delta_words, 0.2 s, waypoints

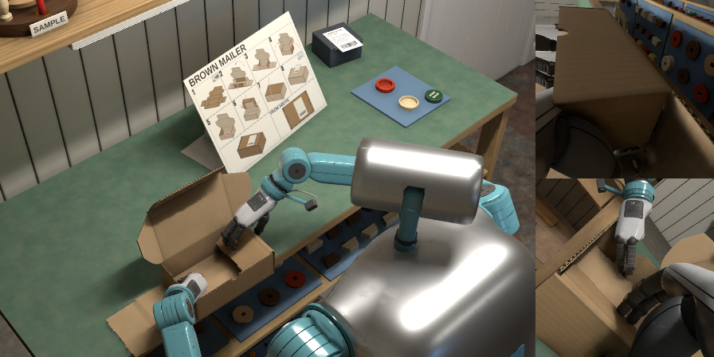R -65 1359 1204, -22 97 3, -79 -17 -58, 48, tips 15 17 124, 21 79 126, 4 80 125. L -216 1399 1084, -51 70 50, -68 3 -73, 0, tips 14 -37 124, 20 -48 125, 4 -51 124. Base. Camera 2197, 0 69 72, 100 1 0

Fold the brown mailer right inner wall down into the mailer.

R down 8 away 4 tipaway 5 cw 1 tipright 2 close 9t500506499i500495499m500496499 L left 2 down 16 near 2 tipnear 1t505472487i499517491m501506497 B500500500
